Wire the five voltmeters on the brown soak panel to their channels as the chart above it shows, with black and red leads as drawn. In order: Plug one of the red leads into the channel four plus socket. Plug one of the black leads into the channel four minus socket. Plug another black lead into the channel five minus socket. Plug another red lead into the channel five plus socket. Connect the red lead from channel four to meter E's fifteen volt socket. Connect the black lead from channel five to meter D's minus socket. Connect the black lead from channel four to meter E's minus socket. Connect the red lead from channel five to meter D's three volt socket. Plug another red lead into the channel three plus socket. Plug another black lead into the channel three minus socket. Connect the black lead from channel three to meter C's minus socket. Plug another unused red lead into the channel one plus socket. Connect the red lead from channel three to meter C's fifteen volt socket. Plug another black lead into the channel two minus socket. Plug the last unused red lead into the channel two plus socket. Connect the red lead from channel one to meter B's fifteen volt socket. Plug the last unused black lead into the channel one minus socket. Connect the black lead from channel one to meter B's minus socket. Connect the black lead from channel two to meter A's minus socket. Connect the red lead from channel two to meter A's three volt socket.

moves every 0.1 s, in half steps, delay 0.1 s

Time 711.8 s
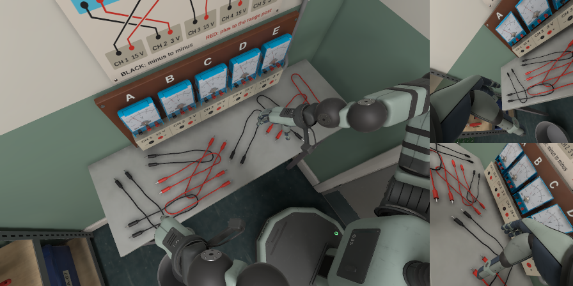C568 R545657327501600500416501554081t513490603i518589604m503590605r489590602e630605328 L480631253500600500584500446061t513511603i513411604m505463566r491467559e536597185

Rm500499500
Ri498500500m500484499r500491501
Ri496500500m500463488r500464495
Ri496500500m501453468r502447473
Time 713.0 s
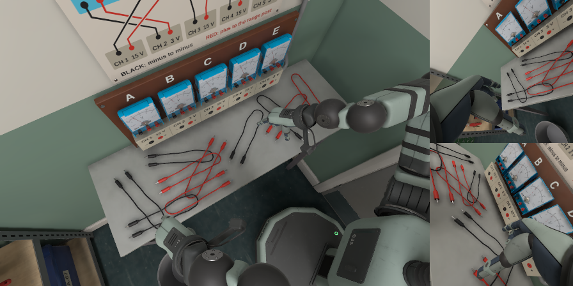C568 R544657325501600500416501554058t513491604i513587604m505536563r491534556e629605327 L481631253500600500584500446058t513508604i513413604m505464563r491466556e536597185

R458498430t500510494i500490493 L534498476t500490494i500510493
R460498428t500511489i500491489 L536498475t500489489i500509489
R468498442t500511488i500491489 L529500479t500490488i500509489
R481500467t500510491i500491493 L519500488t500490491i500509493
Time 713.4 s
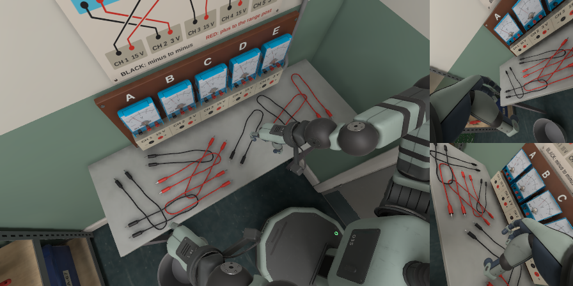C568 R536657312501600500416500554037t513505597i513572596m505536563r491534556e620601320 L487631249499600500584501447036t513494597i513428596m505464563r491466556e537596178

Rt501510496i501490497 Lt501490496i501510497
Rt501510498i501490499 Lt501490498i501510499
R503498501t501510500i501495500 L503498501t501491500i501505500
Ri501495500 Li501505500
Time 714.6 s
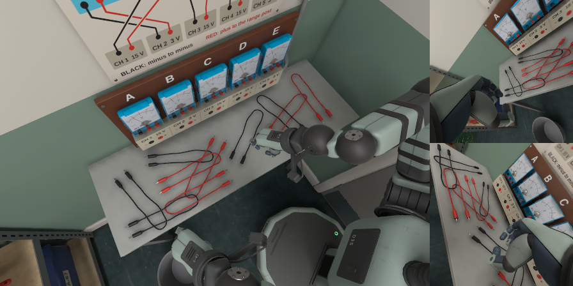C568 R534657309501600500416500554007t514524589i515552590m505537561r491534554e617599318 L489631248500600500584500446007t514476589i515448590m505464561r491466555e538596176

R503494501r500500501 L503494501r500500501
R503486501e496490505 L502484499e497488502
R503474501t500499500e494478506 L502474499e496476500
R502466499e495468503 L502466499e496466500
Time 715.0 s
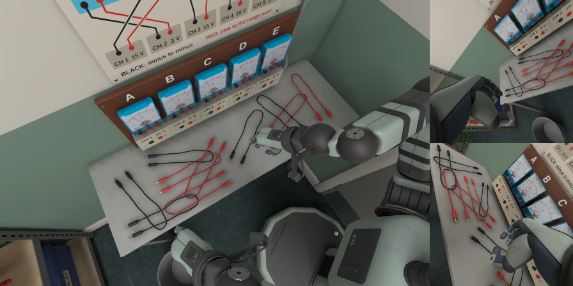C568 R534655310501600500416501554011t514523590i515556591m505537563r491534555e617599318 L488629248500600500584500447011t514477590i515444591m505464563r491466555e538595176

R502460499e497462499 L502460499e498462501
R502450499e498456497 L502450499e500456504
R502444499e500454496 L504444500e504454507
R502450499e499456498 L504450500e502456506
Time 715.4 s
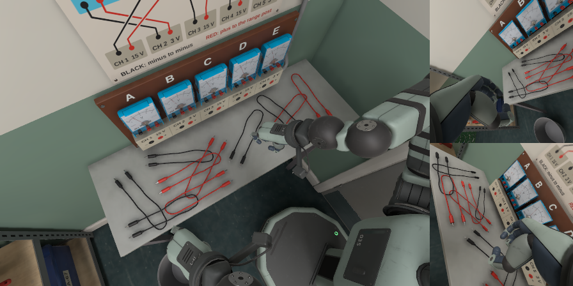C568 R534645309501600500416500554011t514523590i515556591m505537563r491534555e617591318 L488620248500600500584500447011t514477590i515444591m505464563r491466555e538587177

R502454499e497456499 L502452499e500456504
R502456499e497458499 L500456500e499458503
R502458499e498460501 L502458499e498458501
R502458499e498460501 L502458499e498460501
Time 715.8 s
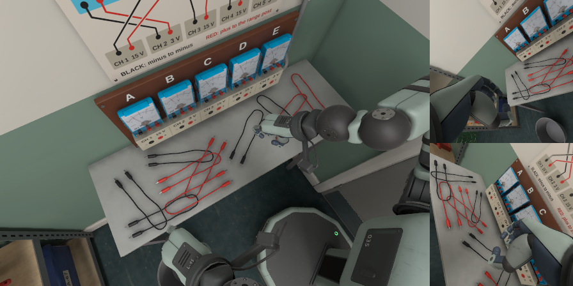C568 R534636310501600500416500554011t514523590i515556591m505537563r491534555e617581317 L488610248500600500584500446011t514477590i515444591m505464563r491466555e539577177

R503458501e498460501 L502458499e497460502
R503456501e497458499 L503456501e498458504
R503458498e498458501 L503458501e498458501
R503456498e497458499 L502454499e499456503
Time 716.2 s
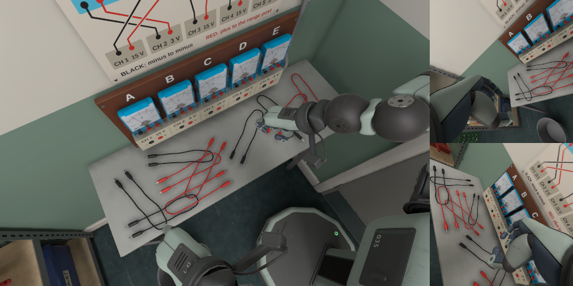C568 R534627310501600500416500554011t514523590i515556591m505537563r491534555e617572318 L488601248500600500584500446011t514477590i515444591m505464563r491466555e539569177

R502458499e496460500 L503456498e498458501
R502454499e497458499 L503456498e499458503
R502458499e497458499 L502458499e498460501
R502456499e497458499 L502456499e498458504
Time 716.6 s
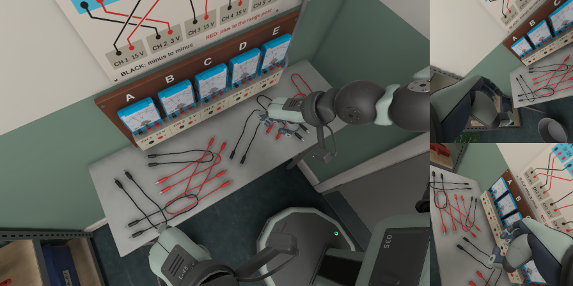C568 R534618309501600500416500554011t514523590i515556591m505537563r491534555e617563317 L489592248500600500584500446011t514477590i515444591m505464563r491466555e539560177

R502458499e497460502 L503458501e497458502
R502454499e498458501 L503456501e499456503
R503456501e498458501 L502456499e499458503
R503456501e497458499 L503456498e498458501
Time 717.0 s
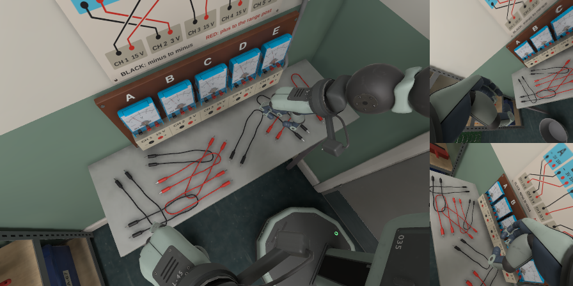C568 R534609310501600500416500554011t514523590i515556591m505537563r491534555e617554318 L488583248500600500584500446011t514477590i515444591m505464563r491466555e539551177

R503458498e498458501 L503456498e497460502
R503458498e497458499 L502458499e497458502
R502456499e497458499 L502456499e499458503
R502458499e496460500 L502458499e499458503
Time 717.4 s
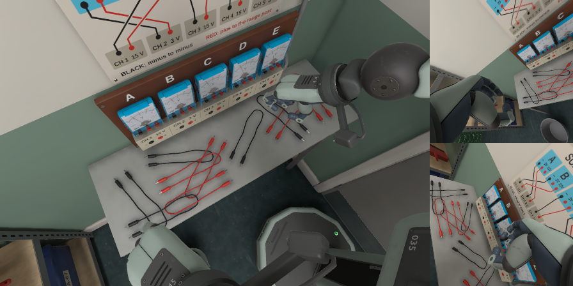C568 R534600309501600500416500554011t514523590i515556591m505537563r491534555e617545317 L488574248500600500584500446011t514477590i515444591m505464563r491466555e539542177

R502460499e497460502 L504458500e497460502
R503464501e495460503 L504464500e494460499
R503472501e496466505 L502472499e493466497
R503480498e495478503 L502482499e494478499
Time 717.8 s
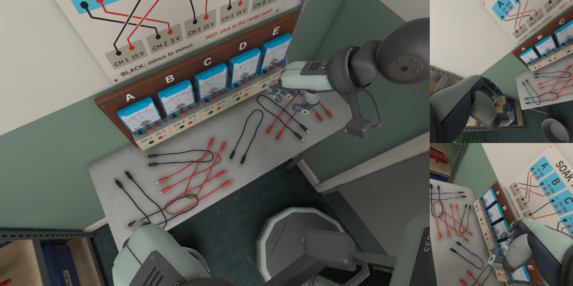C568 R534592310501600500416501554011t514523590i515556591m505537563r491534555e617536318 L489566248500600500584500446011t514477590i515444591m505464563r491466555e538533177

hold
hold
hold
hold
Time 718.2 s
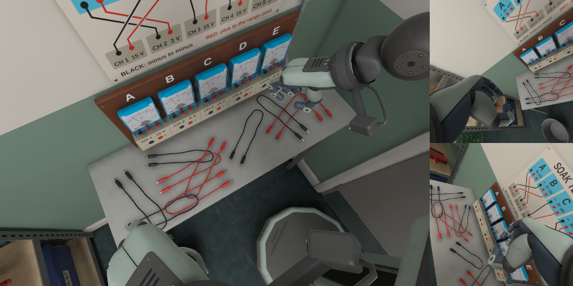C568 R534591309501600500416501554011t514523590i515556591m505537563r491534555e617534318 L488565248500600500584500446011t514477590i515444591m505464563r491466555e538530176

hold
B504503493
B513508480
R498500501 B524515465
B533520451
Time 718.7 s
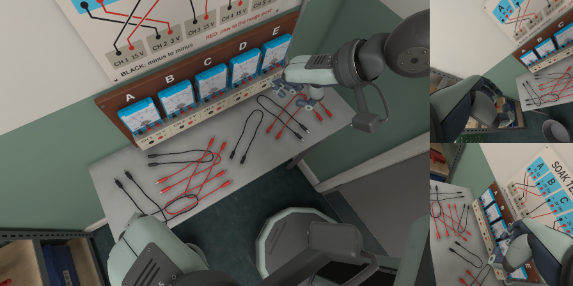C568 R535590311500600500417500556011t514523590i515556591m505537563r491534555e617534318 L488564251499600500583501444011t514477590i515444591m505464563r491466555e534530178

B541525440
B547528431
B550529427
B550529425
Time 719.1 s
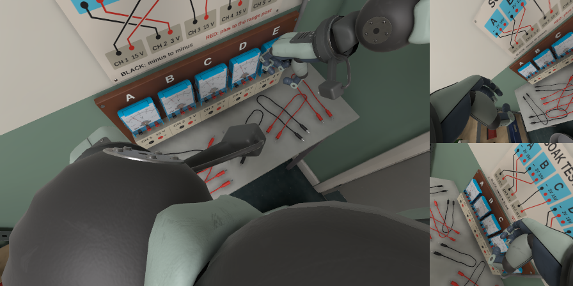C568 R531591326501600500427501569011t514523590i515556591m505537563r491534555e614534319 L474565274500600500573500431011t514477590i515444591m505464563r491466555e509530195

B548528428
B545526433
B539523442
B531519454
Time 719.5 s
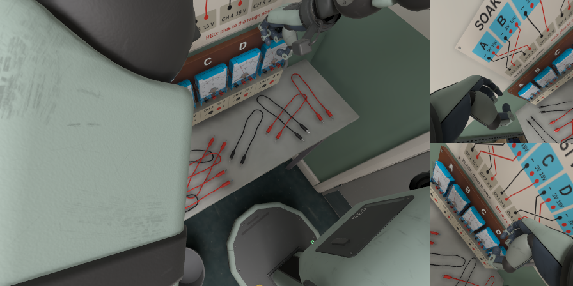C568 R531591344501600500443501582011t514523590i515556591m505537563r491534555e611534320 L465565305500600500557500418011t514477590i515444591m505464563r491466555e483530220

B521513469
L507494493 B510506485
hold
hold
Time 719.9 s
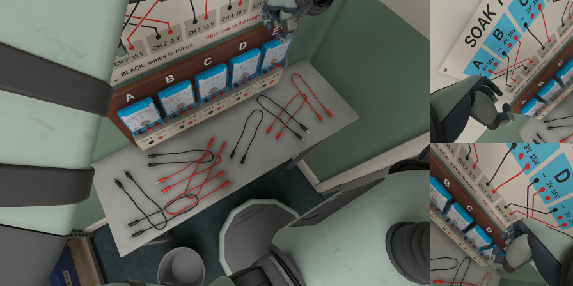C568 R532591354501600500452501588011t514523590i515556591m505537563r491534555e610533321 L462565321500600500548500413011t514477590i515444591m505464563r491466555e472530234

hold
hold
hold
hold
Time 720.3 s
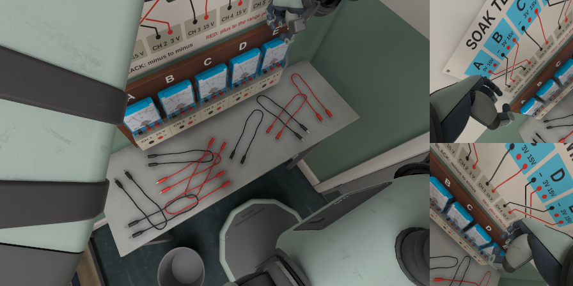C568 R534590352500600500452500588011t514523590i515556591m505537563r491534555e610534321 L464564320500600501548501412011t514477590i515444591m505464563r491466555e472530234

hold
hold
hold
hold
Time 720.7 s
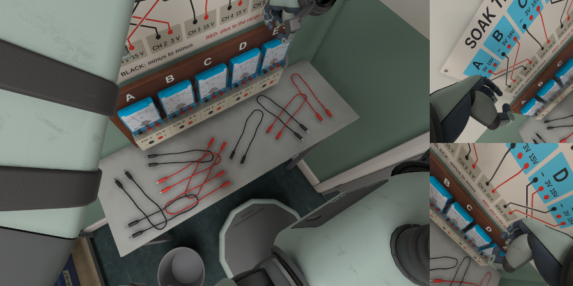C568 R533591353501600500452501588011t514523590i515556591m505537563r491534555e610534321 L463565321500600500548500413011t514477590i515444591m505464563r491466555e472530234

L512518500500494493500
L523538502500486486500
L534554502500476474500e487510506
L540562500499470465500e484514508
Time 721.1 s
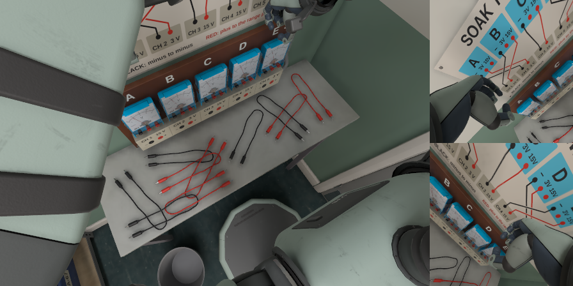C568 R533591353501600500452500588011t514523590i515556591m505537563r491534555e610534321 L466569321505600501552498415011t514477590i515444591m505464563r491466555e471531234

L544566498499466461500
L542566499500464460500
L539564499500464460500
L538564500500464460500
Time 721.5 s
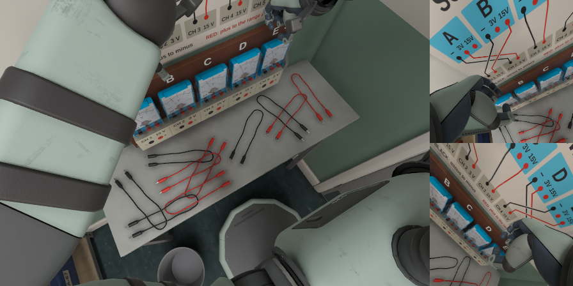C568 R533590353501600500452500588011t514523590i515556591m505537563r491534555e610534321 L475582321531595504568481429011t514477590i515444591m505464563r491466555e466535236

L539564499500462460500
L539562499500464460500
L541562498499464458500
L539562499500464460500
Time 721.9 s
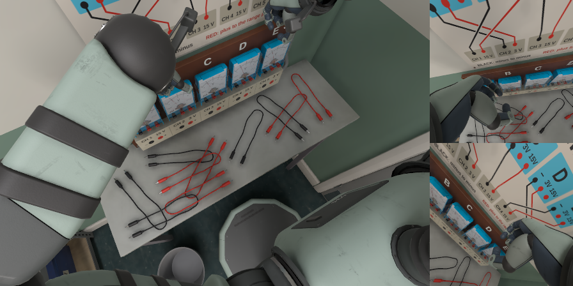C568 R533591353501600500452501588011t514523590i515556591m505537563r491534555e610534321 L484595322555582516576460449011t514477590i515444591m505464563r491466555e458543237

L539562499500464460500
L540564496500464460500
L540564496499464458500
L541562498499464461500
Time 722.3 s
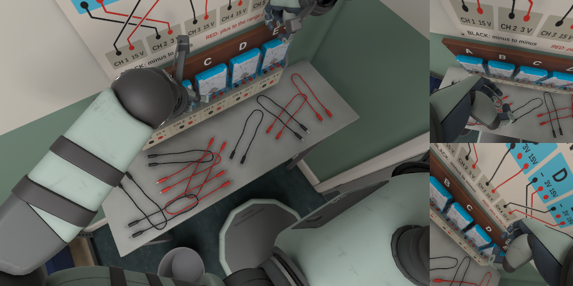C568 R533591353501600500452500588011t514523590i515556591m505537563r491534555e610534321 L492608322570563532571437468011t514477590i515444591m505464563r491466555e451553237

L541562498499464461500e474556512
L544562498500464460500
L544564498500464460500
L543564497500464460500
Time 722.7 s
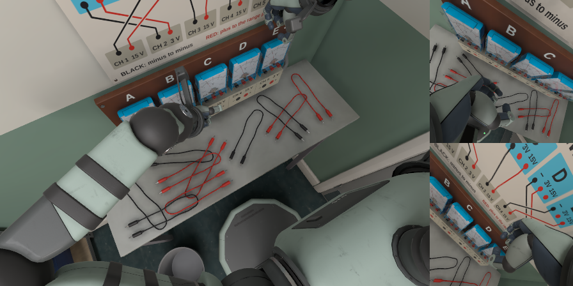C568 R533590353501600500452500588011t514523590i515556591m505537563r491534555e610533321 L501621323575542551555418485011t514477590i515444591m505464563r491466555e445564239

L543562497500464460500
L546564497499464461500
L548566498499464461500
L547564499500466462500
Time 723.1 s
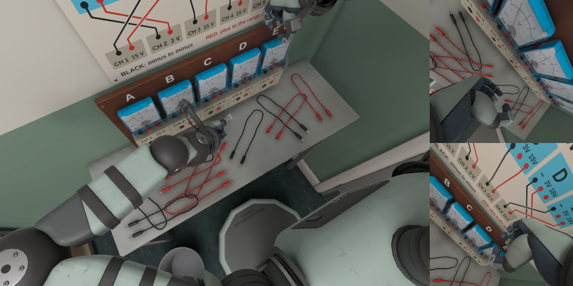C568 R533590353501600500452500588011t514523590i515556591m505537563r491534555e610533321 L510634324568520570531405497011t514477590i515444591m505464563r491466555e443576242

L538554497501472468500
L528542496501478478500
L517522497500488488500
hold
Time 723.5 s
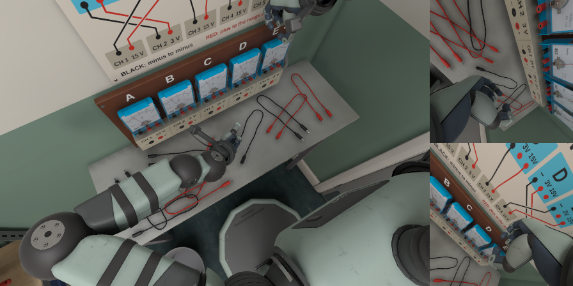C568 R533591353501600500452501588011t514523590i515556591m505537563r491534555e610533321 L517645324555506583509400502011t514477590i515444591m505464563r491466555e443589248

hold
hold
R502500499 L502500499
R501508502498498501500
R499522506497494499500e498508508
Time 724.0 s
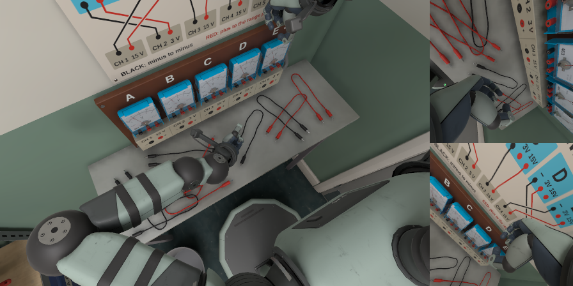C568 R533591353501600500452500588011t514523590i515556591m505537563r491534555e610533321 L518646324553505584507400502011t514477590i515444591m505464563r491466555e443590248

R497538511494490499500e499510510
R495552515490488499500e500514514 L502498499
R497566518487486501500e502520522
R502580518485482502500e504524526
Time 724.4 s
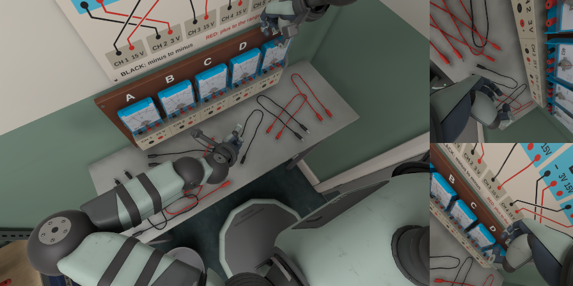C568 R532598355501600495447504584011t514523590i515556591m505537563r491534555e610535323 L518646324554505584507400502011t514477590i515444591m505464563r491466555e443590248

R505592516483480503500e508526528
R512602511481478507500e509530530
R518608505480478510500e512534530
R525608498480480513500e514538529
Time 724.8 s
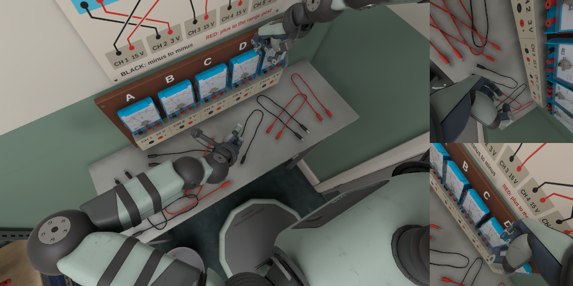C568 R533617358501599483435513575011t514523590i515556591m505537563r491534555e612541328 L518646324554505584507400502011t514477590i515444591m505464563r491466555e443590248

R531606492479482516500e514540529
R538602485478484518500e515540528
R545594481481488522500e517540527
R548582479482492523500e519540523
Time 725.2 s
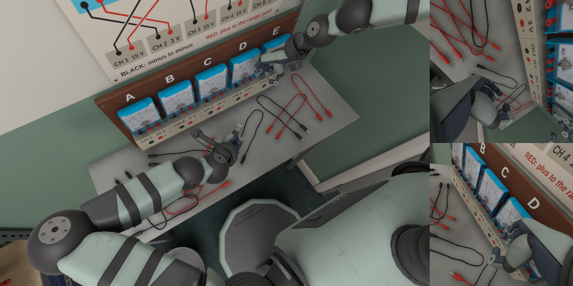C568 R539640357494594468424517563011t514523590i515556591m505537563r491534555e615548334 L518646324554505584507400502011t514477590i515444591m505464563r491466555e443590248

R551570475484494524500e518540522
R552558474486498523500e518536517
R551546475491502523500e517534515
R547536477492504521500e516532514
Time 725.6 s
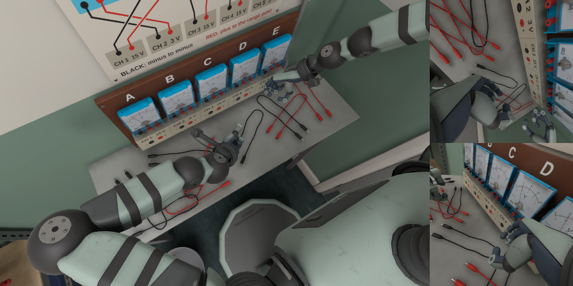C568 R549655352481588457419511558011t514523590i515556591m505537563r491534555e619556338 L518646324554505584507400502011t514477590i515444591m505464563r491466555e443590248

R544526479495506518500e514528510
R538520485495506515500e511522507
R532514487497504511500e509520506
R522508491498504508500e506514506
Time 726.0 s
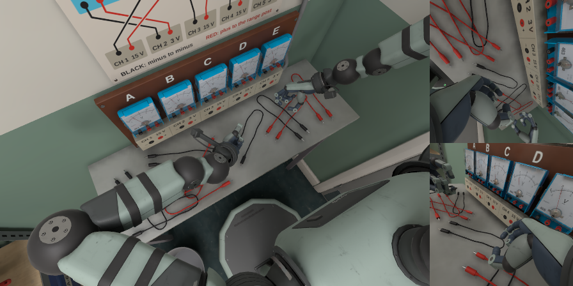C568 R558661348468583454421503561011t514523590i515556591m505537563r491534555e622561340 L518646324554506584507400502011t514477590i515444591m505464563r491466555e443590248

R515504493e502508503
R507502496499502503500e501506502
hold
hold
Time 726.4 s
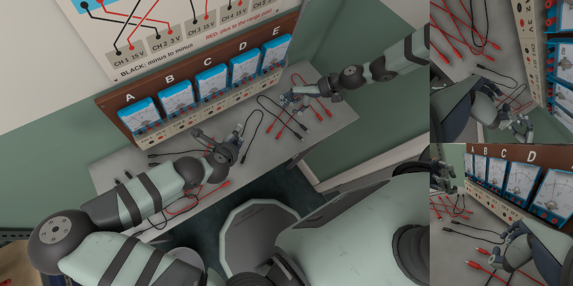C568 R562663347463581454422500563011t514523590i515556591m505537563r491534555e624563341 L518646324554506584507400502011t514477590i515444591m505464563r491466555e443590248

R493524504t500499500i500501500
R485550510502500499500t500495500i499504500
R482564513t499492500i499508500
R481562512t499492500i499510500
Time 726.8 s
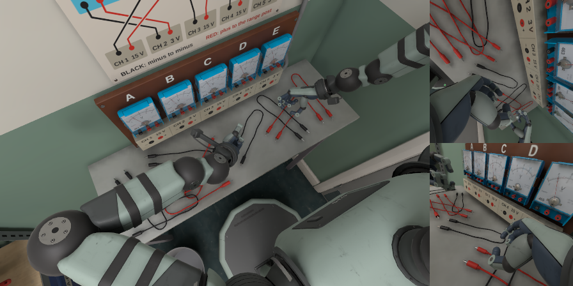C568 R560668348463581454422500563014t514521590i514558591m505537563r491534555e622568343 L518646324554505584507400502011t514477590i515444591m505464563r491466555e443590248

R484552501t499491502i499511502
R489538490t499489506i499511506
R495520489t499488509i499510509
hold
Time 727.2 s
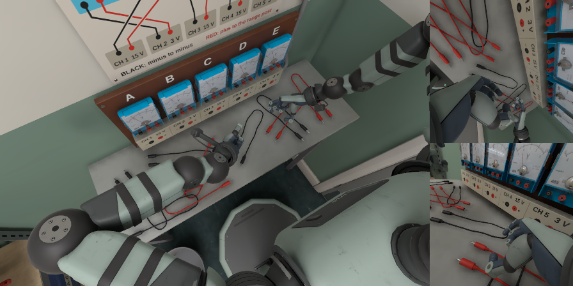C568 R557679349463581454422500562032t513510593i513571594m505537563r491534555e618578347 L518646324554506584507400502011t514477590i515444591m505464563r491466555e443590248

R499498498
hold
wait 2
Rt500504495i500497496
Rt500507492i500493492
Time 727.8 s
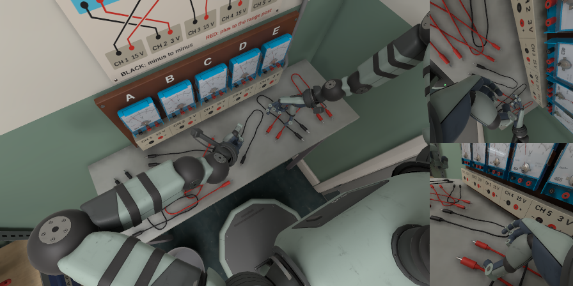C568 R557680348463581454422500563043t512501600i512577601m505537563r491534555e617579347 L518646324554505584507400502011t514477590i515444591m505464563r491466555e443590248

Rt501510492i501491492
Rt501510495i501491495
Rt501510498i501491498
Rt501510499i501491499
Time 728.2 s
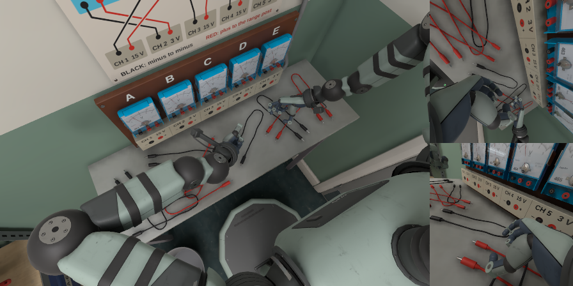C568 R557680348463581454422500563026t513513591i513566592m505537563r491534555e617579347 L518646324554505584507400502011t514477590i515444591m505464563r491466555e443590248

Rt501508499i501494499
Ri501495500
Rt500498499i501496498m500500499
Rt499494500i500499500
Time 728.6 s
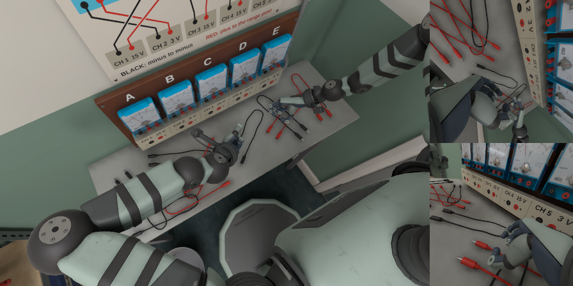C568 R557680348463581454422500563013t514522590i514558592m505537563r491534555e617579347 L518646324554505584507400502011t514477590i515444591m505464563r491466555e443590248

Rt500497500i500499500
Rt501503501
Rt501504500m500500501
Rt500502500i500498500
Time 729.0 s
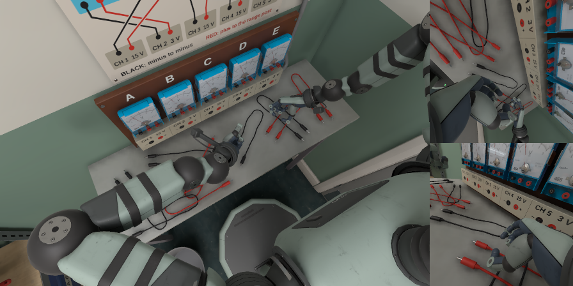C568 R557680348463581454422500563014t514520591i515556591m505537562r491534555e617579347 L518646324554505584507400502011t514477590i515444591m505464563r491466555e443590248

Rt500507497i501492497m500500498r500500498
Rt500501500i499500500m501500500r501500500
R488512489502496499500i500503501m500500501r500500501
R470536474502488499500m500500501r500500501
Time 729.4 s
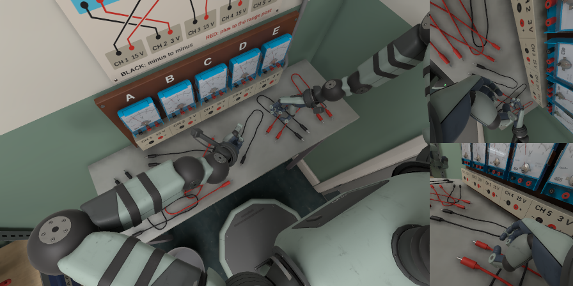C568 R556680348464581454422500562008t514524590i515553590m506536562r492534555e617579347 L518646324554505584507400502011t514477590i515444591m505464563r491466555e443590248

R464546469502488499500
R476540477
R490528488
R498520494
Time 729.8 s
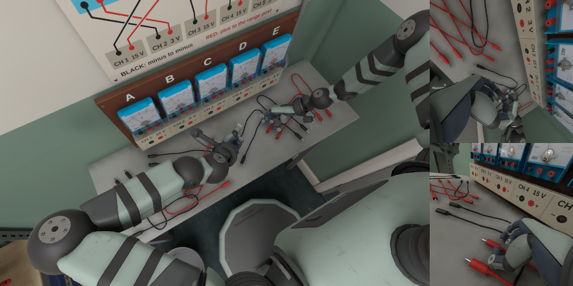C568 R551689343467582453418500557011t514523590i515557592m505537562r492534555e611587348 L518647324554506584507400502011t514477590i515444591m505464563r491466555e443590248

R501510497
R502506499
hold
Ri499500500
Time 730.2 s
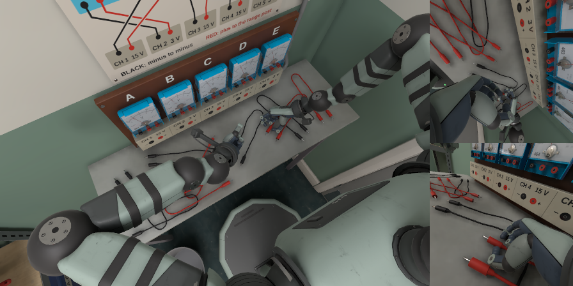C568 R550690343467582453418499557012t515522590i515556591m505537562r492534555e610589348 L518646324554505584507400502011t514477590i515444591m505464563r491466555e443590248

Rt499500501
Rr500500501
hold
R506504494
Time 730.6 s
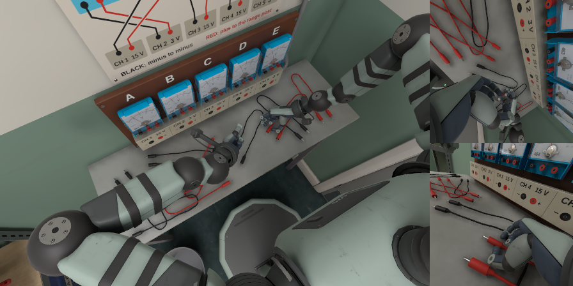C568 R550690343467582453418499557011t515522590i514556591m505536562r492534555e610589348 L518646324554505584507400502011t514477590i515444591m505464563r491466555e443590248

R509504492t499501501i500499501
Rt499504500i500495500
hold
R506504494t500503500i501495500
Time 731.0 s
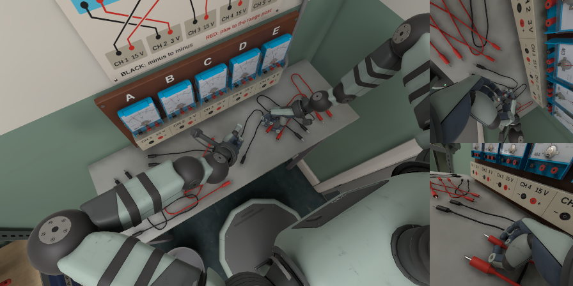C568 R551690343467582453418499557007t515525590i515554592m505536562r492534556e610589348 L518646324554505584507400502011t514477590i515444591m505464563r491466555e443590248

Ri501495500
Ri501495500
Rt499498500i500497500
Rt500501500i500498499r500500499
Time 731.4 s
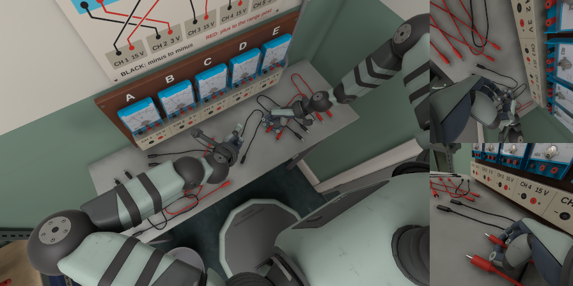C568 R551690342467582453418499557003t515527590i516549592m505536562r491534556e610589348 L518646324554505584507400502011t514477590i515444591m505464563r491466555e443590248

Rt500504498i501495497m500500498r500500498
Rt500507498i501494497m500500497r500500497
Ri501494497
Ri501494497m500500497r500500498
